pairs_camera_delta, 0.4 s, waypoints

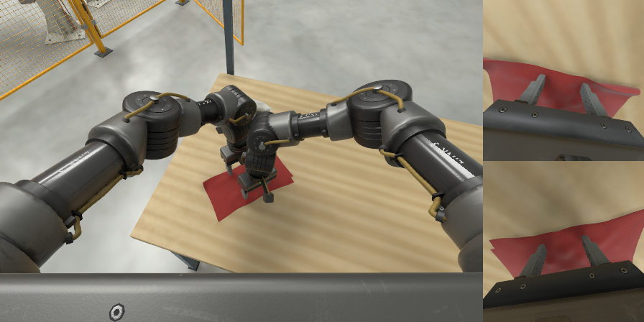R 45 95 791, -2 50 87, -86 43 -27, 68. L -7 20 838, 2 56 83, 87 -42 26, 67. Base. Head 0 58. Camera 746, 0 -53 -85

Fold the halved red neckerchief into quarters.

R: position x=+0 y=+6 z=+8 rotation rx=-0.5 ry=+0.3 rz=+0.5 | L: position x=+0 y=+6 z=+8 rotation rx=+0.5 ry=-0.7 rz=-0.2 | base forward=+0 left=+0 turn_left=+0.0
